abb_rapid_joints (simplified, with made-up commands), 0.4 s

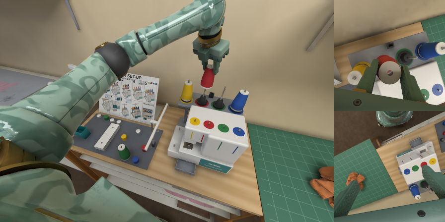R joints 154 29 -96 90 -94 143 -168, 323 -129 644, 0 0 -100, 0 100 0, 110. L joints 96 24 -68 75 108 -110 -114, 627 125 413, 39 -14 -91, -31 -95 1, 37. Torso joints 366. Base. Head 30 45. Camera 127 41 646, 62 35 -70, 50 -87 0
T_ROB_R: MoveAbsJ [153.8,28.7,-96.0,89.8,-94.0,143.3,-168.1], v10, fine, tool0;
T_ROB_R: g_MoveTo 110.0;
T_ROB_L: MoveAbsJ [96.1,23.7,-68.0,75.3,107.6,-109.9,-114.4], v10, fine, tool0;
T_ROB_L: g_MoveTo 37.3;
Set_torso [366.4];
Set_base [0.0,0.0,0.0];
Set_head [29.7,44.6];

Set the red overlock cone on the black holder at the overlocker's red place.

T_ROB_L: MoveAbsJ [89.8,25.2,-68.5,78.8,101.0,-104.5,-115.7], v150, fine, tool0;
T_ROB_L: g_MoveTo 27.8;
